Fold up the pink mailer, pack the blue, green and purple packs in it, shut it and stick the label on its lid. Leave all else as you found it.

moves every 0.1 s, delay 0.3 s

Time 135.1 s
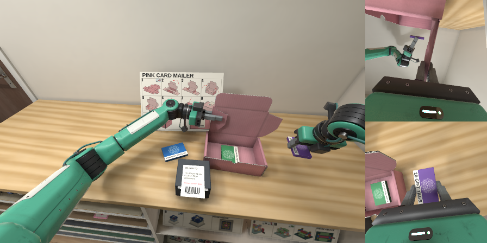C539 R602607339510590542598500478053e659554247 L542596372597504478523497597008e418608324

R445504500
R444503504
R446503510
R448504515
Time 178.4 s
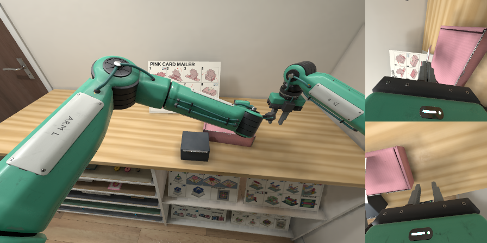C540 R598604379500600499598500480030e633569297 L559599384518543588492590458000e462541332

R468505527 L497521490e506512500
R457507515 L497520489
R449508508 L497517490
R445509505501499500500 L498511493
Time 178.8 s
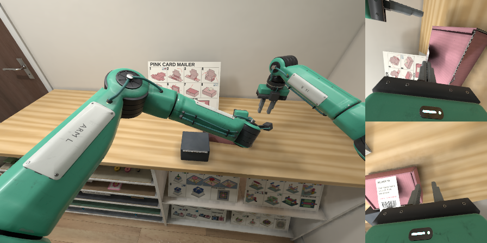C540 R592606397500600499598500480030e618567310 L560610382519542589492591458000e465547332

R448510504
R461516503
R476522501
R489522500
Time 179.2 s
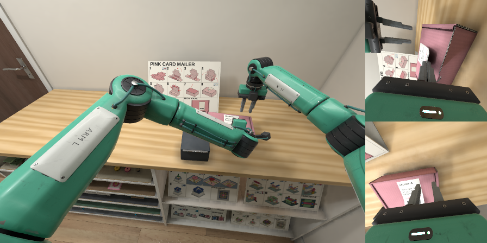C540 R571609401500600500598500481030e607569316 L560616379519542589492591458000e465550333

R496517499
R499509499
hold
hold
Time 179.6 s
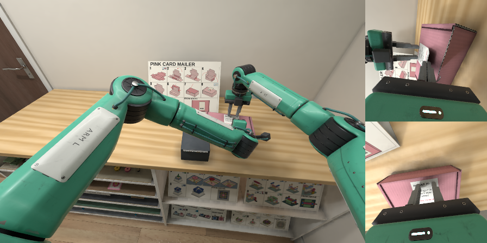C540 R563618402500600500598500481030e603573318 L560616379519543589492591458000e465550333

L499496499500500500513
L499493499
L499493499
L498496497
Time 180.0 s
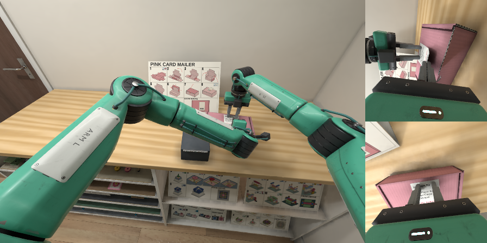C540 R563618402500600501598500481030e604573318 L560616380519542589492591458000e466550333

L493495482495500501500
L485492468491500502500
L472490476488500503500e474481504
R499504498 L461491493487500503500
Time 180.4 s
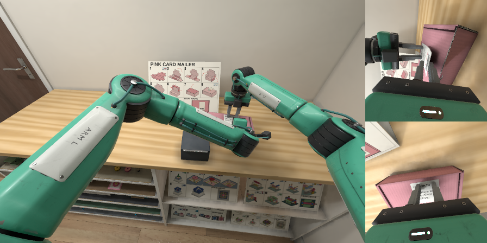C540 R563618402500600500598500481030e603573318 L559614379519543588492590458013e464548333

R499499497 L454492507486500502500
R498494494 L451493513485500502500
R496491484 L452493517485500503500e451488500
R495492476 L454492519486500503500
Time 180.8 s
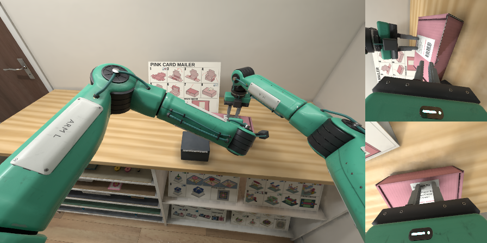C540 R563618402500600501598500481030e603573318 L547611372517558580488581443013e449541336

R497503480 L455491520486500503500
R499511491 L453492522486500503537
R499510498 L453493523487500502500
R499503499 L453492523489500502500e466498494
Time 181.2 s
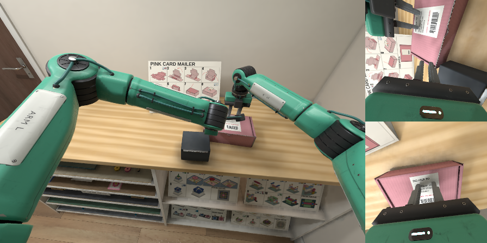C540 R562616395500600501598500481030e609574315 L528607379514574566485567427013e429536335

R499498497 L454491522490500502500e469498493
R498492494 L457491519492500502500e475500494
R497490485 L472494512495500501500e484502496
R495493477 L490497503
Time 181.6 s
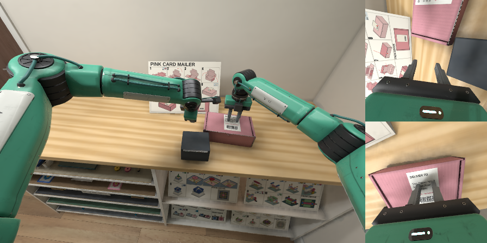C540 R562619395500600501598500481030e610575314 L509605389511585551482553417050e414536332

R497504480
R499512491
R499511498
R499503499
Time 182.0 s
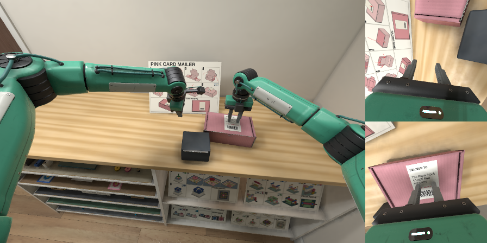C540 R560616388500600500598500481030e614575311 L499603394510588546481547414050e409535331

R499497498
R498491495 L499499499
R496489485
R495493476e509504493
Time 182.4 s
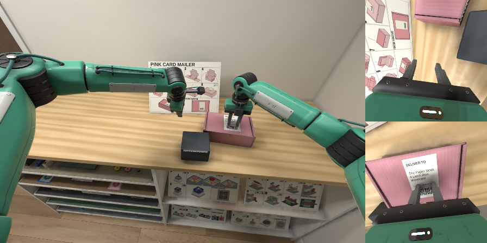C540 R560619387500600500598500481030e615576311 L499603394510588546482547414050e409536331

R497504480e506510494
R499512491
R499510498 L500500500
hold
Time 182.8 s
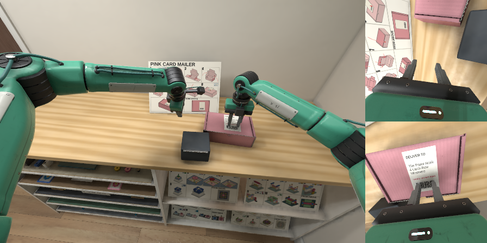C540 R559617381500600500598500481030e618577309 L499603394510588546482547414050e409535331

R499496499
R499491499
R499490499
hold
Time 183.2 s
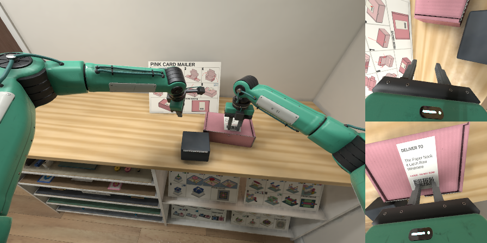C540 R559619380500600500598500481030e618578308 L499603394510588546482547414050e409535331

hold
hold
hold
R500499499
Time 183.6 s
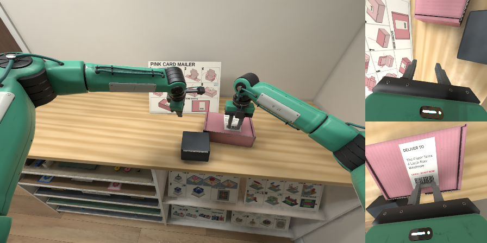C540 R558617380500600500598500481030e618577309 L499603394510588546482547414050e409535331

hold
R501499498
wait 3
R503480499
R508463498500500500530e503479502
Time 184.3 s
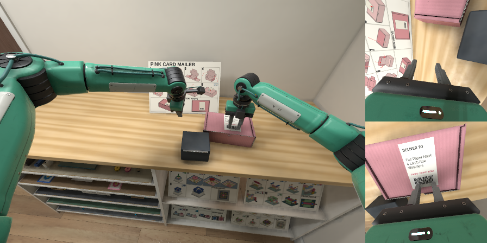C540 R559617380500600500598500481030e618577308 L499603394510588546482547414050e409535331

R522462495e512476496
R536476492e520485487
R546482491e527482480
R548485490e527483478
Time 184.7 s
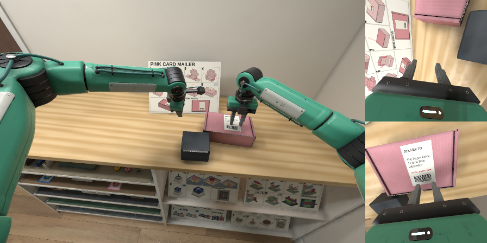C540 R561607379500600500598500481046e621571307 L499603394510588546482547414050e409535330

R549485490e524488479
R548485490e521494479
R549485490e520492479
R545486491e516493482
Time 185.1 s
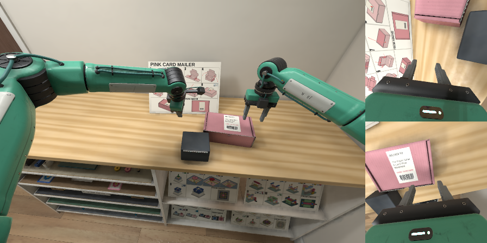C540 R580601376500600500598500481060e633565298 L499603394510588546482547414050e409536331

R528491494
R510495497
hold
hold
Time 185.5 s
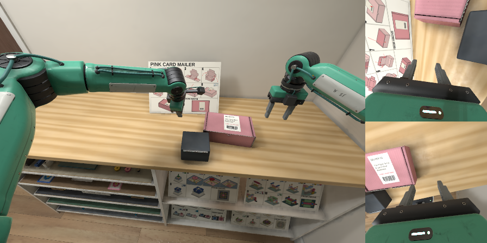C540 R600595372500600500598501481060e640562290 L499603394510588546482547414050e409536331

hold
hold
hold
R498499499
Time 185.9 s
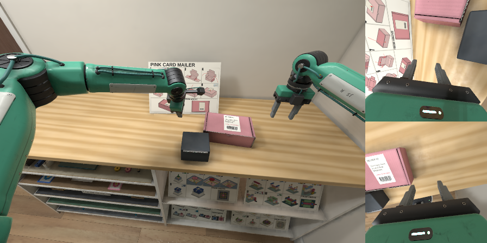C540 R601595372500600500598500481060e640562289 L499604394510588546482547414050e409536331

hold
hold
hold
hold
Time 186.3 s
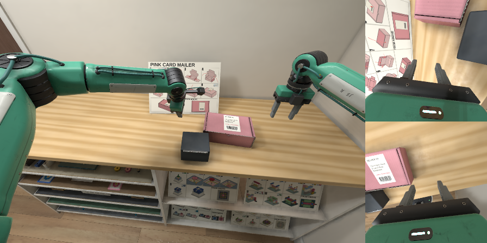C540 R601595372500600500598500481060e640563290 L499604394510588546482547414050e409536331

hold
hold
hold
hold
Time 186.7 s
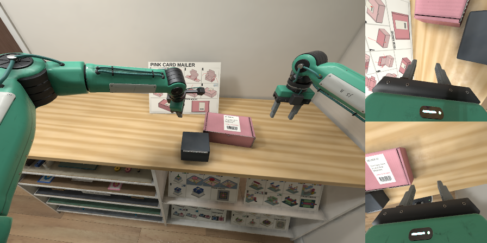C540 R601595372500600500598500481060e640563290 L499604394510588546482547414050e409536331

hold
hold
hold
hold
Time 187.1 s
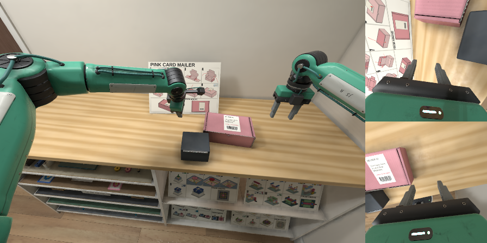C540 R601595372500600500598500481060e640563290 L499604394510588546482547414050e409536331

done
